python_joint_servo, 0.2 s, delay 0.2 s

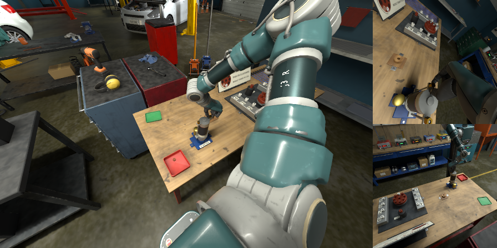R joints -40 131 3 111 87 -73 154, 398 -443 1059, 0 0 -100, -37 -93 0, 2, tips 15 34 124, 16 57 125, 6 45 63, -10 43 56, -22 42 51. Torso joints 833. Base. Head -38 50. Camera 114 -54 1549, 50 -39 -77, -62 -79 0
arm.servo_j([-0.700, 2.284, 0.060, 1.944, 1.526, -1.272, 2.683])
arm.gripper.move(0.002)
arm.move_thumb(0.015, 0.034, 0.124)
arm.move_index(0.016, 0.057, 0.125)
arm.move_middle(0.006, 0.045, 0.063)
arm.move_ring(-0.010, 0.043, 0.056)
arm.move_little(-0.022, 0.042, 0.051)
torso.move(0.833)
base.move(0.000, 0.000, 0.000)
head.move(-0.664, 0.874)

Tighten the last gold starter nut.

arm.servo_j([-0.533, 2.229, -0.117, 2.114, 1.144, -1.098, 2.446])
arm.gripper.move(0.004)
arm.move_thumb(0.015, 0.032, 0.124)
arm.move_index(0.016, 0.058, 0.126)
arm.move_ring(-0.010, 0.043, 0.055)
arm.move_little(-0.021, 0.041, 0.051)
head.move(-0.661, 0.873)
